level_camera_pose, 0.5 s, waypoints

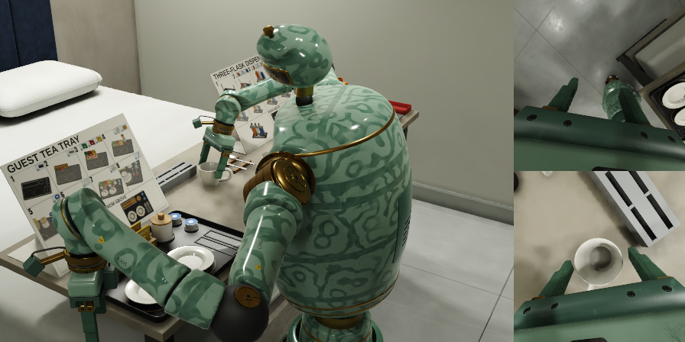R -141 850 1766, -29 94 -18, -54 0 84, 94. L -273 706 858, 0 100 0, -7 0 100, 70. Base. Camera 903, 0 44 90, 100 0 0
R465712691471594482446500584094 L432676464500600500493500600070 B500500500

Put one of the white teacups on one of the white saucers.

R465708691471594482446500584058
